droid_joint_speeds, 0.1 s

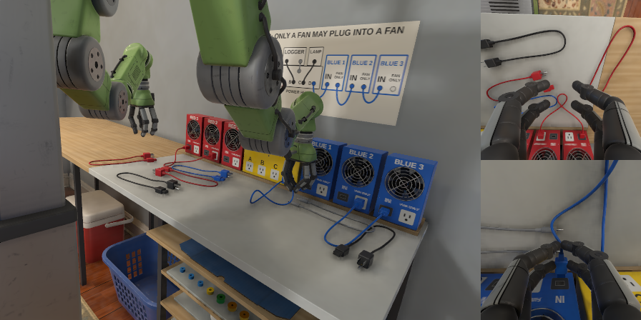R joints -14 27 15 61 134 126 59, 599 -70 51, 4 0 -100, 0 100 0, 0, tips 18 -7 147, 18 7 147, -18 16 146, -18 -15 145. L joints 44 -23 73 70 113 160 -23, 370 454 155, 9 0 -100, 0 100 0, 34, tips 18 25 147, 18 -25 147, -18 -25 147, -18 25 147. Torso joints 743. Base. Camera -169 -461 344, 75 62 -26, 65 -75 9

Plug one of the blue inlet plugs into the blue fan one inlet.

[0.00, 0.05, -0.02, -0.05, 0.02, -0.04, 0.03, 1.00, 0.000, 0.000, 0.000, 0.000, 0.000, 0.000, 0.000, 0.000, 0.000, 0.000, 0.000, 0.000, 0.00, 0.00, 0.00, 0.00, 0.00, 0.00, 0.00, 0.73, 0.000, 0.000, 0.000, 0.000, 0.000, 0.000, 0.000, 0.000, 0.000, 0.000, 0.000, 0.000, 0.000, 0.000, 0.000, 0.00]
